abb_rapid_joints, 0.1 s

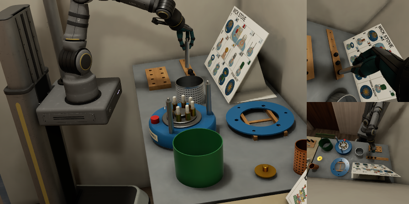R joints -67 15 -63 106 53 50 -72, 477 158 183, 0 1 -100, 64 77 1, 8, tips 13 28 104, 19 45 104, 5 52 105. Torso joints 487. Base. Camera 605 -1354 734, -17 87 -46, 99 13 -10
MoveAbsJ [-66.9,14.6,-63.1,106.0,52.8,49.6,-72.1], vmax, fine, tool0;
g_MoveTo 8.2;
Set_thumb [12.6,28.0,104.1];
Set_index [19.2,45.2,104.4];
Set_middle [5.2,52.5,105.4];
Set_torso [486.6];
Set_base [0.0,0.0,0.0];

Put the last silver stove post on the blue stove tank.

MoveAbsJ [-59.7,12.0,-65.7,106.8,51.7,56.8,-81.1], vmax, fine, tool0;
g_MoveTo 0.0;
Set_thumb [13.0,39.0,100.3];
Set_index [18.4,41.5,103.0];
Set_middle [4.9,44.8,102.2];
Set_base [-0.1,0.1,0.0];
